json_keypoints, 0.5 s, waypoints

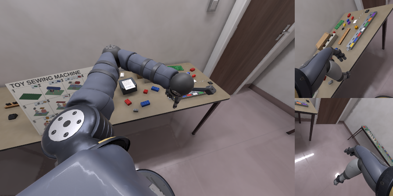R 393 -447 305, 0 0 -100, 100 0 0, 96, tips 15 -12 123, 21 106 124, 4 106 125, -13 107 122, -28 104 102. L 449 211 162, 0 -1 -100, -81 -59 0, 44, tips 15 -18 124, 24 -76 125, 6 -78 125, -10 -40 66, -21 -39 59. Base. Head 46 46. Camera 106 58 550, 48 50 -72, 72 -69 0
{"right": {"points": [392.5, -447.2, 425.0, 334.6, -447.1, 305.0, 450.6, -447.0, 305.0], "thumb": [14.9, -12.0, 123.1], "index": [21.1, 105.6, 124.2], "middle": [3.9, 106.3, 125.3], "ring": [-12.6, 106.7, 121.6], "little": [-28.2, 104.3, 102.2]}, "left": {"points": [449.0, 211.7, 282.0, 423.2, 191.8, 162.1, 475.1, 229.7, 161.9], "thumb": [15.2, -17.6, 124.0], "index": [23.8, -76.1, 124.9], "middle": [5.8, -77.7, 124.9], "ring": [-10.0, -40.0, 65.9], "little": [-21.2, -39.4, 59.1]}, "base": [0.0, 0.0, 0.000], "head": [0.809, 0.800]}

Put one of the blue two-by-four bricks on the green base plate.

{"right": {"points": [392.6, -447.0, 424.8, 334.6, -447.0, 304.8, 450.6, -447.1, 304.9]}, "left": {"points": [417.9, 399.8, 205.3, 405.3, 368.1, 85.5, 430.5, 430.3, 85.2], "thumb": [15.2, -15.6, 124.0], "index": [23.8, -78.1, 124.9], "middle": [6.8, -77.7, 124.8], "ring": [-10.0, -40.0, 65.5], "little": [-21.2, -39.4, 60.0]}, "base": [-0.2, 0.0, 0.000]}
